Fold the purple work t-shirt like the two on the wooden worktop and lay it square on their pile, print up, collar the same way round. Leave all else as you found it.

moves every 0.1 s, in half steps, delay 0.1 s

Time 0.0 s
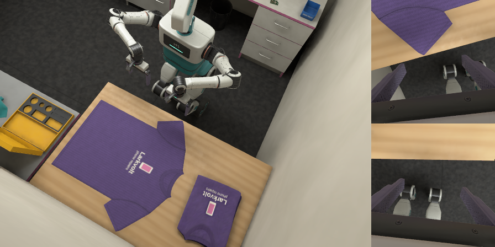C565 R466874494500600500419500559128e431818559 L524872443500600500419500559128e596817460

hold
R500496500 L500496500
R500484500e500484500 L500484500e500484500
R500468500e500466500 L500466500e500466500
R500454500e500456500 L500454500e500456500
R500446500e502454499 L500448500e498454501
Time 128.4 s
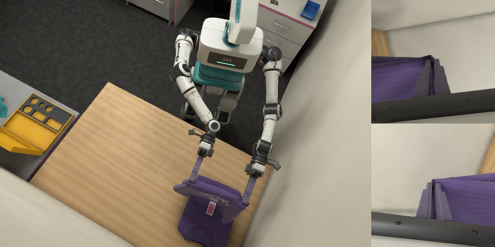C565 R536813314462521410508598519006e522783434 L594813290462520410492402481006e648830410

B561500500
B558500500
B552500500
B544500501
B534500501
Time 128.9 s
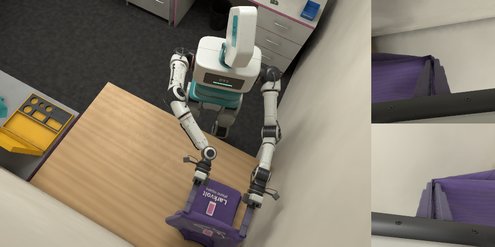C565 R530814285462521410508598519006e517783409 L588814261462521410492402481006e643830384

B521500500
B508500500
hold
hold
hold
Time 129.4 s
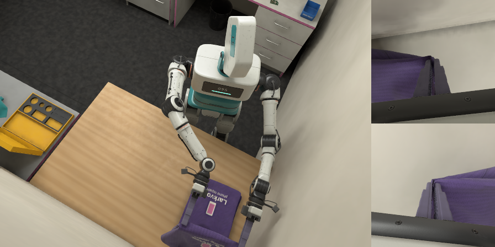C565 R528813275463521410508598519006e515784399 L586813251462520410492402481006e641830374

L500502498
hold
hold
hold
L500500500
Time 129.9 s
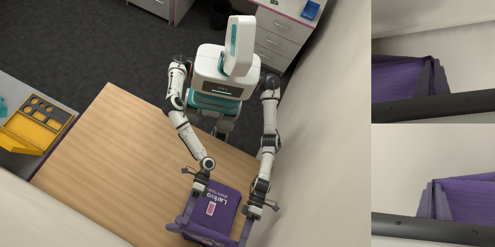C565 R529813276463521410508598519006e515783399 L586813251462520410492402481006e641830374

R500500500
hold
hold
L500500500
hold
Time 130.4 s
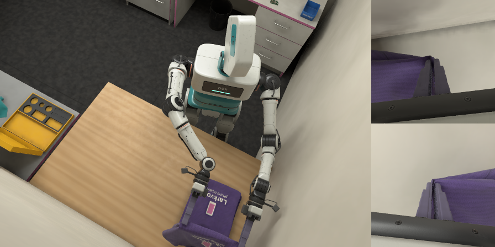C565 R528813275463521410508598519006e515784399 L586813251462520410492402481006e641830374

hold
hold
hold
hold
hold
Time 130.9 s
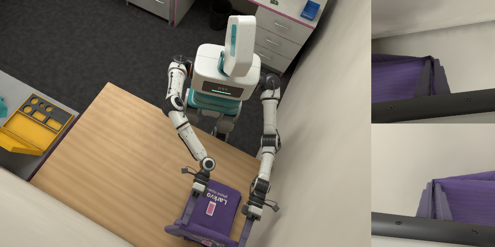C565 R529813275463521410508598519006e515784399 L586813251462520410492402481006e641830374

hold
hold
hold
hold
hold
